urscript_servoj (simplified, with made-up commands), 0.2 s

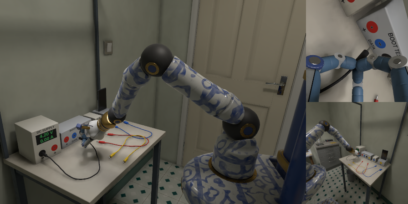R joints -9 51 -32 105 -28 -22 111, 673 -183 57, 69 -26 -67, 0 -93 36, 2, tips 0 -10 132, 6 3 129, -8 6 132. Torso joints 542. Base. Camera 287 668 564, 8 -94 -33, -99 -11 5
servoj([-0.1639, 0.8863, -0.5517, 1.8403, -0.4828, -0.3797, 1.9313])
rq_move(252)
set_thumb([0.000, -0.010, 0.132])
set_index([0.006, 0.003, 0.129])
set_middle([-0.008, 0.006, 0.132])
set_torso([0.542])
set_base([0.000, 0.000, 0.0000])

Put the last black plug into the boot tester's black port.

servoj([0.0059, 0.8589, -0.4599, 1.7849, -0.6583, -0.3122, 2.0002])
rq_move(255)
set_thumb([0.000, -0.005, 0.129])
set_index([0.003, 0.001, 0.128])
set_middle([-0.001, 0.001, 0.127])
set_base([0.000, 0.000, 0.0005])
